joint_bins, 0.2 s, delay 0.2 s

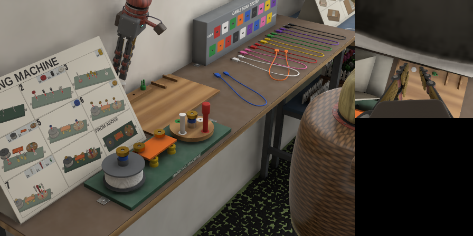R joints -6 24 27 83 5 30 -12, 721 91 126, 26 7 -96, 26 -97 0, 30. Torso joints 258. Base. Camera -178 1136 761, 48 -71 -51, -83 -56 0

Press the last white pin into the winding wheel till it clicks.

128 129 129 128 129 126 127 58 128 128 128 128
